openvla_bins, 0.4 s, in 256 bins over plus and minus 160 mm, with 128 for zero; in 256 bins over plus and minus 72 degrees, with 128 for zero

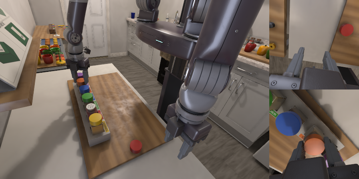R -282 -48 693, -7 82 57, -99 -12 5, 46. L 117 158 372, -7 82 56, -47 -53 71, 47. Base. Camera 495, 7 -82 -57

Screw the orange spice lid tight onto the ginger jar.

128 129 128 121 203 179 109 128 128 128 128 128 128 127 128 128 128
